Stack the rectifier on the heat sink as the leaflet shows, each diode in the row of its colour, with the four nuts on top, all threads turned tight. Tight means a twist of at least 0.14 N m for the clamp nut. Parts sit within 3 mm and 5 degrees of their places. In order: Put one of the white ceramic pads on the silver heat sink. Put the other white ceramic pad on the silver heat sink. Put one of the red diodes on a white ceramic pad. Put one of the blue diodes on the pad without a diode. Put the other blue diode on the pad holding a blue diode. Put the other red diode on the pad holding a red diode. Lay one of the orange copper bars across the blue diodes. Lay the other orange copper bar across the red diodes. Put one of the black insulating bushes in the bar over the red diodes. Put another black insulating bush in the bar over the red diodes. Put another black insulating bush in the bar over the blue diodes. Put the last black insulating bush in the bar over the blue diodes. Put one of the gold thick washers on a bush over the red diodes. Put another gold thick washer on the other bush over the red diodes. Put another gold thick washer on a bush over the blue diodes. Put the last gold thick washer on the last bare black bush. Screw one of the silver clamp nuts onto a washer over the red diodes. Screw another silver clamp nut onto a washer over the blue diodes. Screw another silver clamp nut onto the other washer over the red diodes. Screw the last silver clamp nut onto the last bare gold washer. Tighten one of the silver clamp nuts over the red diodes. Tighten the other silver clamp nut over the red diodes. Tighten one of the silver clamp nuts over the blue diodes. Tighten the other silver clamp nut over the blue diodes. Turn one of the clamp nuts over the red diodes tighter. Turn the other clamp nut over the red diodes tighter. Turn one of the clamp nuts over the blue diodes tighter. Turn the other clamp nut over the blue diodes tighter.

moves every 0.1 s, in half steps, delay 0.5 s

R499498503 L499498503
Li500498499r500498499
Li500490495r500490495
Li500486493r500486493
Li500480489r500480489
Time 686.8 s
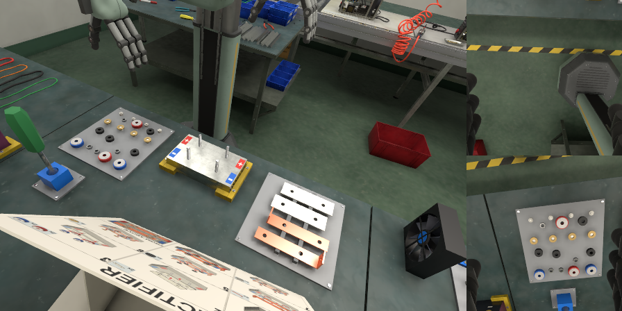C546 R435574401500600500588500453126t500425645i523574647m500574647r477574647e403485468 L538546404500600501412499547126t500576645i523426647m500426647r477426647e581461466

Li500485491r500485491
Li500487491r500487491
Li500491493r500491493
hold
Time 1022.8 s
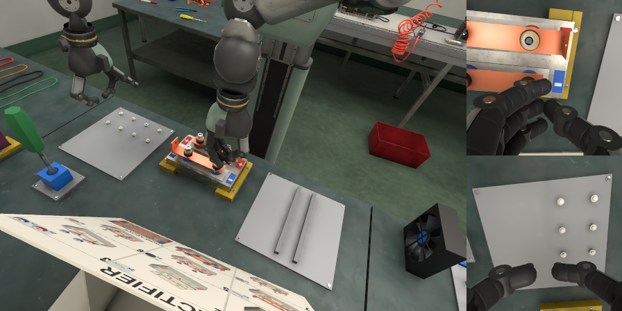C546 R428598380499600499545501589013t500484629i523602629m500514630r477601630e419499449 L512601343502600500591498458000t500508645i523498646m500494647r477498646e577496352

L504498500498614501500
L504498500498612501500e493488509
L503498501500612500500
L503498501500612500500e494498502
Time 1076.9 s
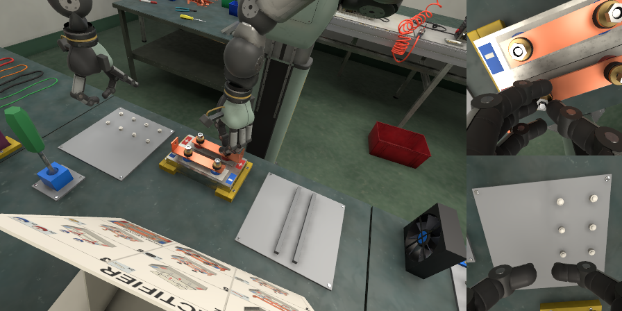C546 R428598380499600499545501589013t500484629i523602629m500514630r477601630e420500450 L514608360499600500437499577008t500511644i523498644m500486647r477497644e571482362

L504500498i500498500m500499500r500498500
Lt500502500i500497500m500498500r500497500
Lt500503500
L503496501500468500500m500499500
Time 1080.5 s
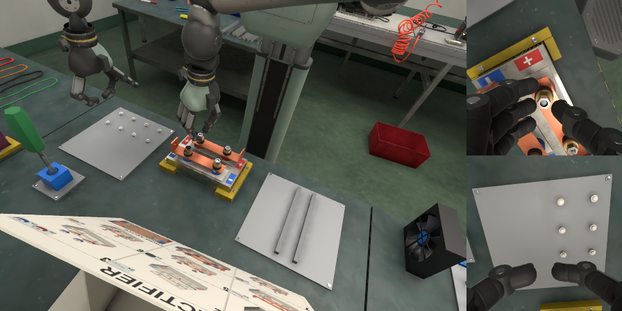C546 R428598380499600499545501589013t500484629i523602629m500514630r477601630e420500450 L494605369501600502579498561014t500516645i523485646m500485647r477485647e563509355

L502500499t500501500i500505500m500500499r500505500
Li500505500m500499500r500505500
Li500505500r500505500
Li500505500r500505500
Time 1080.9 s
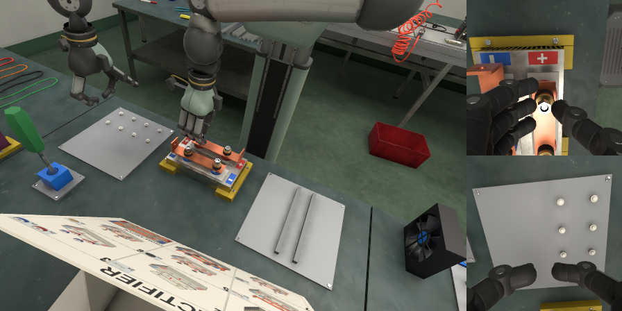C546 R428598380499600499545501589013t500484629i523602629m500514630r477601630e420500450 L494607369500600502553499585014t500516645i523485646m500485647r477485647e564518353

Lt500498500i500500499m500501500r500501500
L503498503498504501500t500494498i500501499m500503499r500501499
L504498505498512501500e495480504
L503498503498550501500m500504499r500501499e489454509
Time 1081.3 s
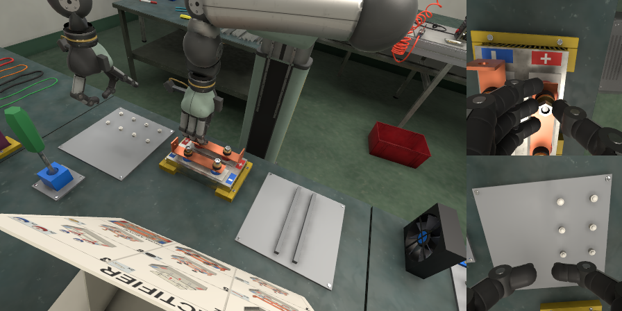C546 R428598380499600499545501589013t500484629i523602629m500514630r477601630e420500450 L494608369500600503545498589012t500516645i523490646m500487647r477491647e564523352

L503496503500592500500t500496499
L501498502500614500500i500501500m500505498e489466509
L501498502500616500500t500496499m500506498r500501500
L502498504500616500500t500495498i500502499
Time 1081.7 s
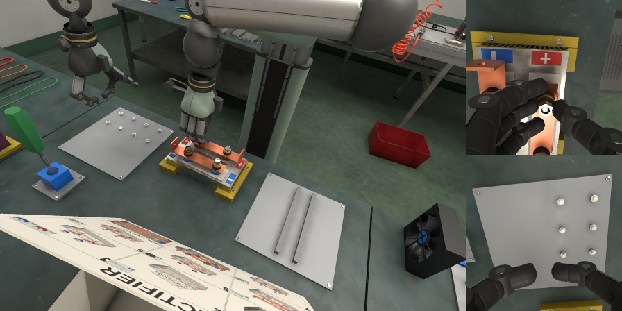C546 R428598380499600499545501589013t500484629i523602629m500514630r477601630e420500450 L494608369499600502546498589011t500516645i523494646m500487647r477495646e564523352

L502498504500618500500t500493498m500506498r500502499e491472510
L502498504500616500500t500492497i500502499r500502499
L502498504500618500500m500507498r500502499e487464516
L502498504501618502500t500491496i500502499r500502499
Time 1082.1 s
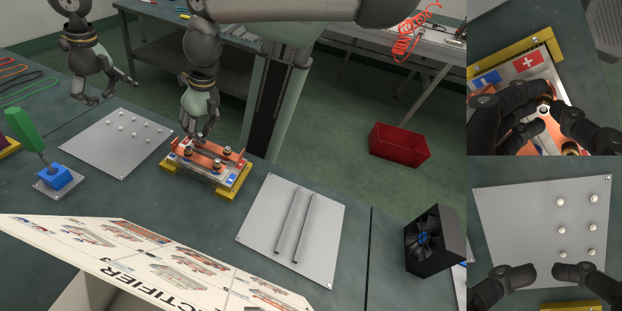C546 R428598380499600499545501589013t500484629i523602629m500514630r477601630e420500450 L494608369501600502582499557010t500514644i523494646m500486647r477495646e563514354

L502498504501618502500
L502498504500620500500i500501500
L500496504498618501500m500507497e487464521
L501496506498618501500t500491497
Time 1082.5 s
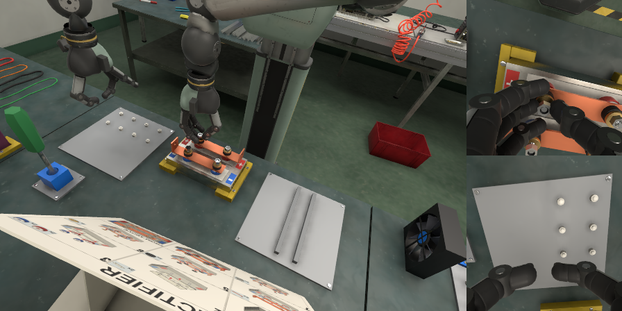C546 R428598380499600499545501589013t500484629i523602629m500514630r477601630e420500450 L495608369502600500593498462009t500514644i523496645m500487647r477497645e561508356

L502498506500618500500
L502498506500618500500e489470520
L502498504500618500500t500490496m500506498
L502498504500618500500
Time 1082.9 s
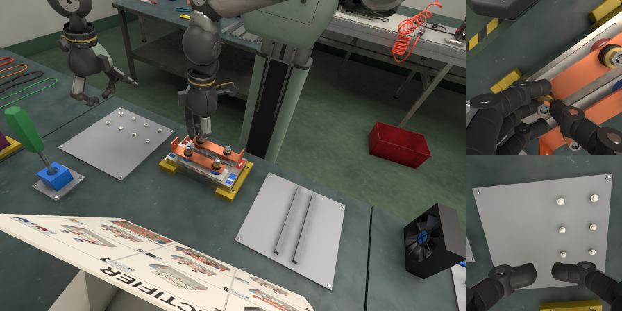C546 R428598380499600499545501589013t500484629i523602629m500514630r477601630e420500450 L495608369502600499539499408009t500514644i523497644m500487647r477499644e559501359

L502498504501618502500e489472524
L503498503501616502500i500501500m500508498r500501500
L503498503498618501500
L503498501498616501500m500509497e490486517
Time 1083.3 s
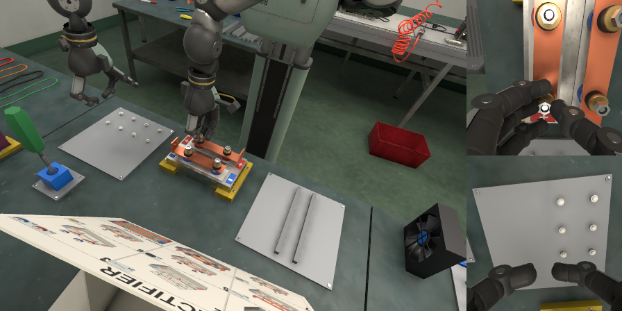C546 R428598380499600499545501589013t500484629i523602629m500514630r477601630e420500450 L495608369501600498453499412009t500514645i523498644m500488646r477499644e557493363

L503498501500614500500
L503498501501612502500e496498506
L502498499499612503500e502506495
L502498499498610501500e502510490
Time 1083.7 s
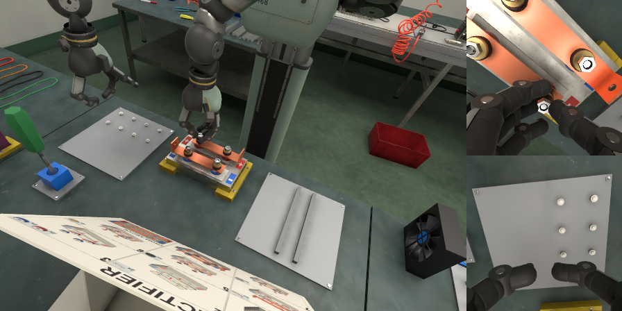C546 R428598380499600499545501589013t500484629i523602629m500514630r477601630e419500450 L495608369499600499400499492009t500513645i523498645m500487647r477499644e555486369

L500498500500610500500t500493497e498508494
L500498500500612500500t500496499m500505499e493502503
L498498501498616501500t500501500m500500501
L499498503501584502500i500499500m500499500r500499500
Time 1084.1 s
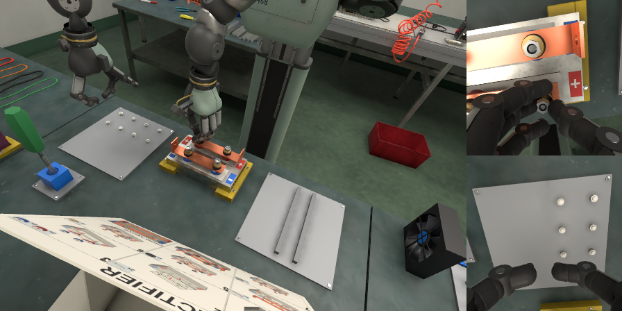C546 R428598380499600499545501589013t500484629i523602629m500514630r477601630e420500450 L495608369499600500422499563009t500513644i523498644m500486647r477500644e554483372

L501498502500540500500
Lt500500499i500498500m500500499r500498500
Lt500502499i500497500m500499499r500497500
Lt500504499i500496500m500497499r500496500
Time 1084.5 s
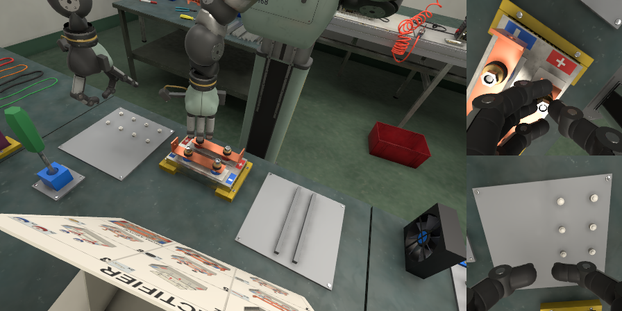C546 R428598380499600499545501589013t500484629i523602629m500514630r477601630e420500450 L495608369499600501496499600009t500513644i523498644m500486647r477500644e554483372

Lt500504500m500497500
L503498501501488502500t500502500i500497500m500499500r500497500e505512487
L503494501501444502500t500500501i500493502m500501500r500492502e520526465
L504490500502402499500t500499501i500492502m500503500r500491502
